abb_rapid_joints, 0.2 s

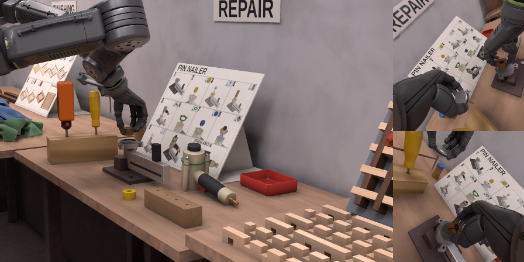R joints 108 35 -115 120 56 -58 81, 492 -54 122, 0 0 -100, 95 31 0, 22, tips 14 23 104, 17 58 106, 3 56 105, -10 52 103, -23 54 92. L joints 119 43 -115 115 78 -50 51, 514 95 198, 0 0 -100, -88 47 0, 23, tips 12 -21 104, 18 -57 106, 3 -56 105, -11 -49 102, -23 -52 91. Torso joints 648. Base. Camera -239 -1509 422, 53 82 -19, 84 -54 0
T_ROB_R: MoveAbsJ [107.7,34.6,-115.5,119.8,56.1,-57.8,81.0], vmax, fine, tool0;
T_ROB_R: g_MoveTo 21.9;
T_ROB_R: Set_thumb [13.5,22.7,104.4];
T_ROB_R: Set_index [17.4,58.2,105.6];
T_ROB_R: Set_middle [3.1,56.1,105.0];
T_ROB_R: Set_ring [-10.4,51.9,102.5];
T_ROB_R: Set_little [-22.9,54.4,92.1];
T_ROB_L: MoveAbsJ [118.6,43.0,-115.3,115.4,77.8,-50.1,51.0], vmax, fine, tool0;
T_ROB_L: g_MoveTo 22.9;
T_ROB_L: Set_thumb [12.2,-20.9,104.5];
T_ROB_L: Set_index [18.5,-56.8,105.5];
T_ROB_L: Set_middle [3.4,-55.9,105.4];
T_ROB_L: Set_ring [-10.5,-49.3,102.2];
T_ROB_L: Set_little [-23.4,-51.8,91.4];
Set_torso [647.8];
Set_base [0.0,0.0,0.0];

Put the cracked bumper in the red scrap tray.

T_ROB_R: MoveAbsJ [111.0,37.9,-114.8,120.6,60.5,-58.5,77.8], vmax, fine, tool0;
T_ROB_R: g_MoveTo 6.6;
T_ROB_R: Set_thumb [13.5,34.2,101.4];
T_ROB_R: Set_index [17.1,48.8,103.0];
T_ROB_R: Set_middle [3.5,55.4,104.8];
T_ROB_R: Set_little [-22.8,54.4,92.1];
T_ROB_L: g_MoveTo 7.8;
T_ROB_L: Set_thumb [14.0,-36.8,100.5];
T_ROB_L: Set_index [17.6,-46.9,102.7];
T_ROB_L: Set_middle [3.8,-50.7,103.6];
T_ROB_L: Set_little [-23.3,-51.7,91.4];
